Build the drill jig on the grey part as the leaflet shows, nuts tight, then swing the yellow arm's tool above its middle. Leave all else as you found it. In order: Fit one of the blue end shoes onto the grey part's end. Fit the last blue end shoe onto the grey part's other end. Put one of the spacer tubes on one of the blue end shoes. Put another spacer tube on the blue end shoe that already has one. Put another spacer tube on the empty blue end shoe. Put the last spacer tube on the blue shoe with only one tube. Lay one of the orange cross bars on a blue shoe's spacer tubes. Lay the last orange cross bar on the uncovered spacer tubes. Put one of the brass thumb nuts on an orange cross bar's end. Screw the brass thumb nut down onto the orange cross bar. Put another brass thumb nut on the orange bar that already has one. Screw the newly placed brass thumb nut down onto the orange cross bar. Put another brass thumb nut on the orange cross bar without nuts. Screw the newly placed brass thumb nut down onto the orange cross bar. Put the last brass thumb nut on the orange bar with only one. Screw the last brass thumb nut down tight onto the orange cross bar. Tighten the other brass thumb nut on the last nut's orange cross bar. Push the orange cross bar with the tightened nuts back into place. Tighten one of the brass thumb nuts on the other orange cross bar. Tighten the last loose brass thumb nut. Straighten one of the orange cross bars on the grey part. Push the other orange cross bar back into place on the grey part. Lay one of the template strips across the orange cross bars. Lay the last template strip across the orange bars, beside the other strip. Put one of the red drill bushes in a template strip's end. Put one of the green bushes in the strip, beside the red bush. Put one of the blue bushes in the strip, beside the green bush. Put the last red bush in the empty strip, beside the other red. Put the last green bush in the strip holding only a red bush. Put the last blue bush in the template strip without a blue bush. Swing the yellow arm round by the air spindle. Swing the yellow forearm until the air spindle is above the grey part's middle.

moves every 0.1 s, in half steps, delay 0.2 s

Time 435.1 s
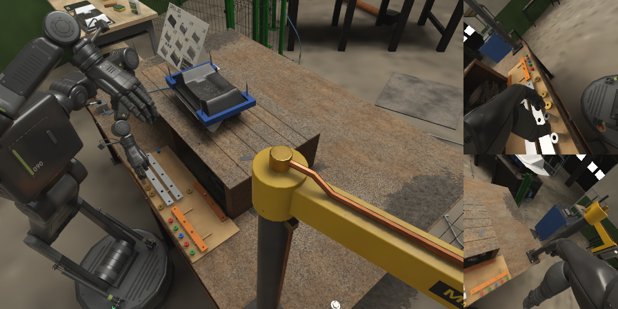C546 R431613399500600500594500466096t515488623i521606624m504606625r487607622l472604602e367593346 L380755467500600500441500581033t515477625i523430625m507430625r490460566l479461560e374656547

hold
hold
L501500498
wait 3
L501508496
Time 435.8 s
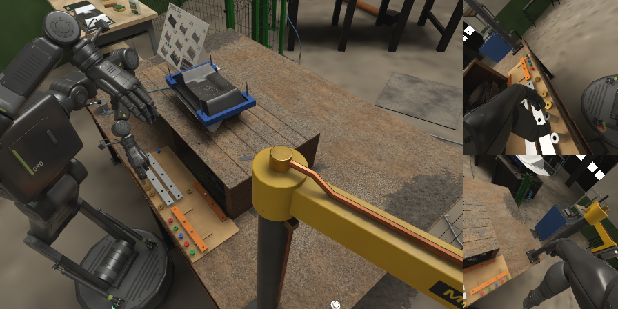C546 R431613399500600500594500466096t515488623i521606624m504606625r487607622l472604602e367593346 L381755467500600500441500581033t515477625i523430625m507430625r490460566l479461560e374656547

L501518496
L500522496
L499520497
L499512497
hold
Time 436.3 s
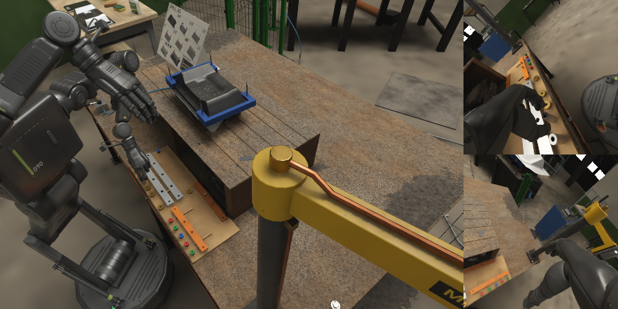C546 R431613399500600500594500466096t515488623i521606624m504606625r487607622l472604602e367593346 L381758467500600500441500581033t515477625i523430625m507430625r490460566l479461560e373660546

hold
hold
Lt500494500i500504500m500505500
hold
Lt500494500i500504500m500505500
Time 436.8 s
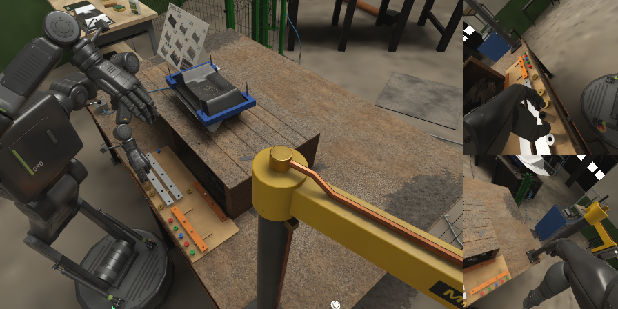C546 R431613399500600500594500466096t515488623i521606624m504606625r487607622l472604602e367593346 L381760467500600500441500581030t515476625i523431625m507431625r490460566l479461560e373660546

Lt500495500i500504500m500505500
Lt500495500i500504500m500505500
Lt500495500i500504500m500505500
Lt500495500i500504500m500505500
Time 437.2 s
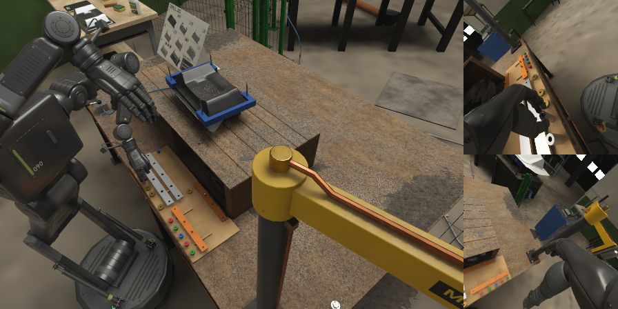C546 R431613399500600500594500466096t515488623i521606624m504606625r487607622l472604602e367593346 L381760467500600500441500581017t515469625i523437625m507438625r490460566l479461560e373660546

Lt500499500i500504500m500501500
Lt500500499i500504500
Lt500494498i500501500m499503499
Lt501487497i500502499m499506498r500500498l500500499
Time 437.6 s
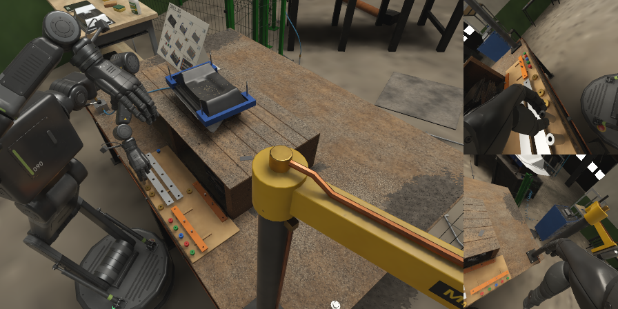C546 R431613399500600500594500466096t515488623i521606624m504606625r487607622l472604602e367593346 L381759467500600500441500581013t515468625i524440626m507440626r490460566l479461560e373660546

Lt501486496i499503498r500500497l501500497
Li499505498m500506497r500500497
Lr500500497l501500497
Lm500507497r500500497
